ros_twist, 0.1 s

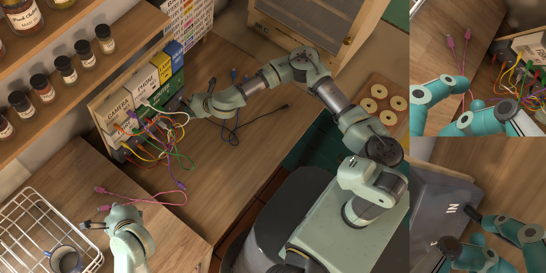R 658 -136 67, 66 -3 -75, -75 3 -66, 21, tips 0 28 102, 12 7 147, -12 6 147. L 499 331 293, 59 -23 -77, 72 -28 64, 28, tips 0 -29 102, 16 -9 146, -16 -10 147. Base. Camera 148 435 1333, 27 -36 -89, -77 -64 2

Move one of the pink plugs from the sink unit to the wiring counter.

right_twist: {linear: {x: -0.115, y: -0.051, z: 0.130}, angular: {x: 0.00, y: 0.05, z: 0.36}}
right_gripper: {position: 0.021}
right_thumb: {thumb_x: 0.000, thumb_y: 0.000, thumb_z: 0.000}
right_index: {index_x: 0.000, index_y: 0.000, index_z: 0.000}
right_middle: {middle_x: 0.000, middle_y: 0.000, middle_z: 0.000}
left_twist: {linear: {x: 0.147, y: -0.073, z: -0.118}, angular: {x: 0.04, y: 0.01, z: 0.67}}
left_gripper: {position: 0.028}
left_thumb: {thumb_x: 0.000, thumb_y: 0.000, thumb_z: 0.000}
left_index: {index_x: 0.000, index_y: 0.000, index_z: 0.000}
left_middle: {middle_x: 0.000, middle_y: 0.000, middle_z: 0.000}
cmd_vel: {linear: {x: 0.000, y: 0.000}, angular: {z: 0.00}}
